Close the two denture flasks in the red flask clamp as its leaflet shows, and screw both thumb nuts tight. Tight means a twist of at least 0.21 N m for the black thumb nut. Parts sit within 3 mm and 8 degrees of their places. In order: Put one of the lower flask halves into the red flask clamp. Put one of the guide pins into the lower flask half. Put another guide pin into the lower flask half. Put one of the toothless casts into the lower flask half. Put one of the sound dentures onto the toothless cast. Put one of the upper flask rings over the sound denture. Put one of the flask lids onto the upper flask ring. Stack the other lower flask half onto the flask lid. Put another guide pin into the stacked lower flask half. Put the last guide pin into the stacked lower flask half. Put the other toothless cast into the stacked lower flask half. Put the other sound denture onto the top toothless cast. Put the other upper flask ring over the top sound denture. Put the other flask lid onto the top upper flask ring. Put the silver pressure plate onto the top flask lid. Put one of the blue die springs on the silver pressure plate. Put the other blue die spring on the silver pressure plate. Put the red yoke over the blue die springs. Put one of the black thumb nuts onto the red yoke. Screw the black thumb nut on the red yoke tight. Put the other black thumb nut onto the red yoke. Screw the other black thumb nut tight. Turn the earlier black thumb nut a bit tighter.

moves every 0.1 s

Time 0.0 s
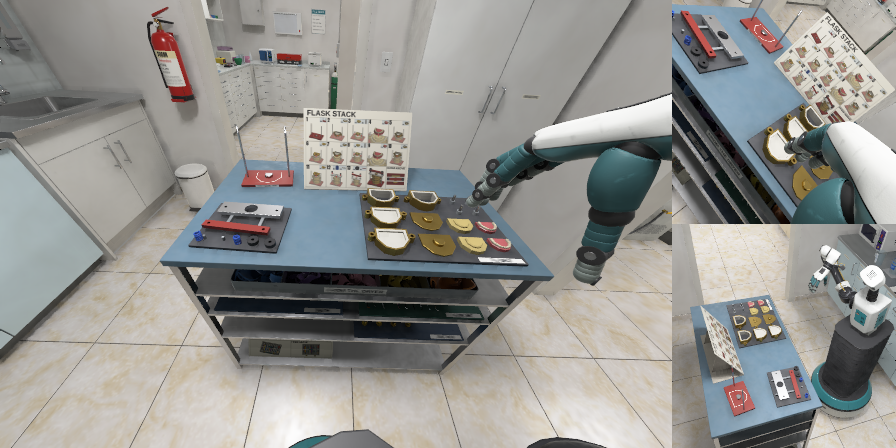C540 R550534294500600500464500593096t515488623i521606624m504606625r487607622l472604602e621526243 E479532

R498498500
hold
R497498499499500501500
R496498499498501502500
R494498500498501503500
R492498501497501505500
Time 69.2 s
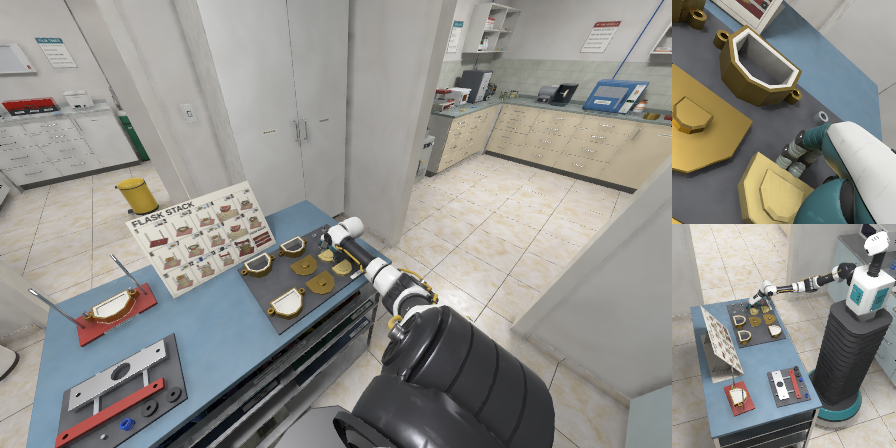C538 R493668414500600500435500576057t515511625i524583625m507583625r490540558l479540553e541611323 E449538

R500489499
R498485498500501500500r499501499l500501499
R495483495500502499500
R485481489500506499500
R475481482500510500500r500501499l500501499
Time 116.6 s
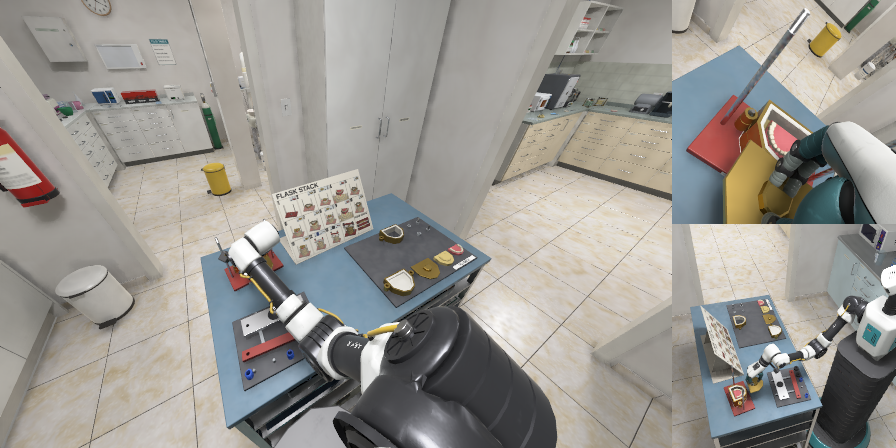C538 R433647380500600500439500579021t515527624i524563625m505563625r490543556l478542551e496623303 E449538

hold
hold
hold
R490498510500499500500
R481499523500498500500
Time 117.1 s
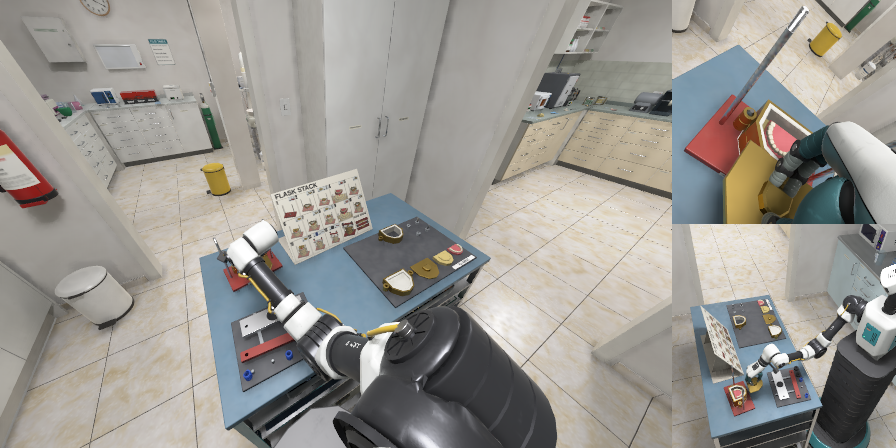C538 R431647380500600500439500579021t515527624i523563625m505562625r490543556l478542551e494621304 E449538

R475498531501497499500
R473499532501497499500
R474498530500497500500
R479498524500498500500
R488497513501499500500
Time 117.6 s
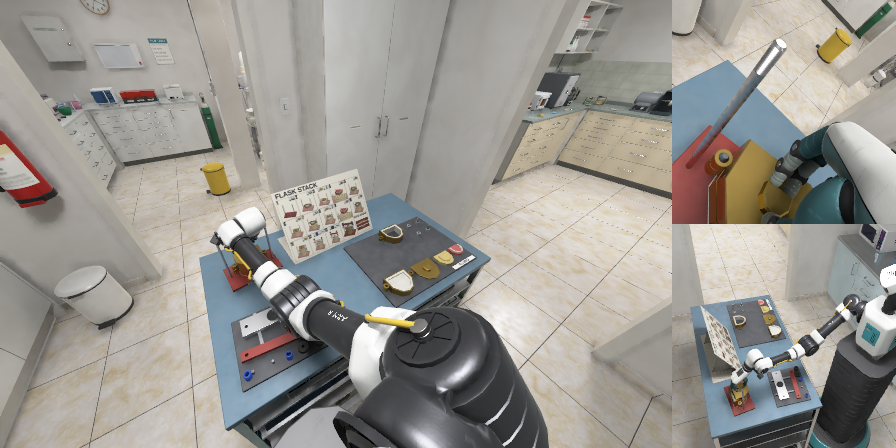C538 R418648397501600499435502576021t515527624i524563625m505563625r490543556l478542551e480602316 E449538

R496496503
hold
hold
hold
hold
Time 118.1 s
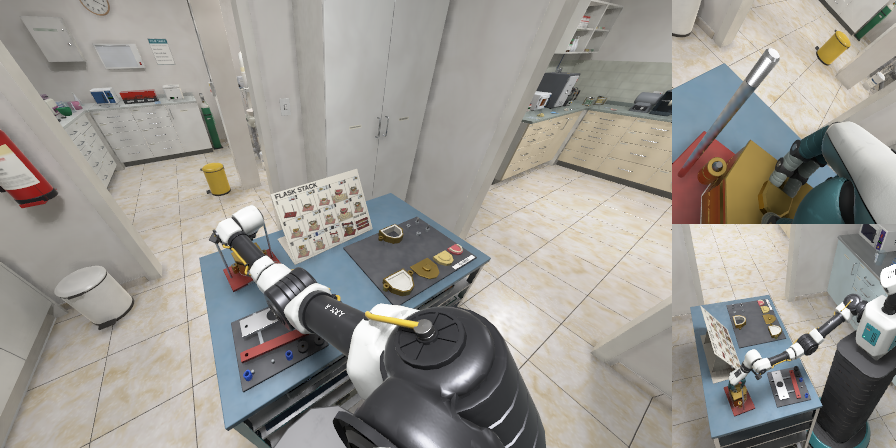C538 R416648399502600500435501576021t515527624i524563625m505563625r490543556l478542551e478600317 E449538

R500502500501500501500
R501506501
R502508500
R500505499
R500502498
